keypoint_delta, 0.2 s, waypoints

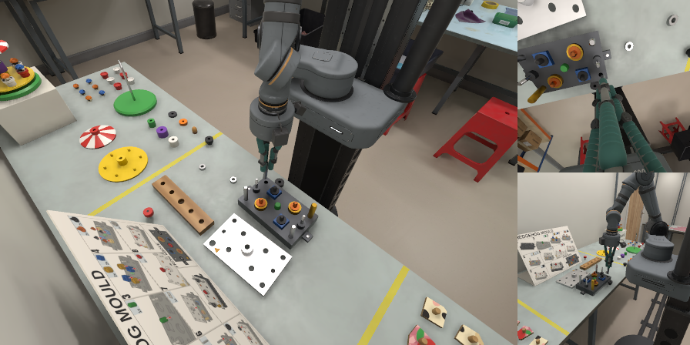R 39 548 472, -1 100 1, -98 -1 22, 10. Base. Camera 657, 3 78 63, 100 -3 0

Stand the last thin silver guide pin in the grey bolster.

R502510499493500502513500498
